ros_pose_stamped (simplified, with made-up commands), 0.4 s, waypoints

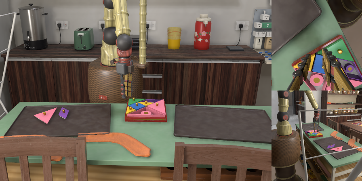R 409 253 110, -1 1 -100, -98 19 1, 30. Base. Camera 1719 811 675, -87 -33 -36, -36 93 0
pose: {position: {x: 0.4088, y: 0.2526, z: 0.1100}, orientation: {x: -0.636, y: 0.772, z: 0.008, w: 0.001}}
gripper: {position: 0.0302}
base: {forward: 0.0000, left: 0.0000, turn_left: 0.000}

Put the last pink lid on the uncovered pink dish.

pose: {position: {x: 0.4817, y: 0.1232, z: 0.1097}, orientation: {x: -0.635, y: 0.772, z: 0.004, w: -0.001}}
gripper: {position: 0.0301}
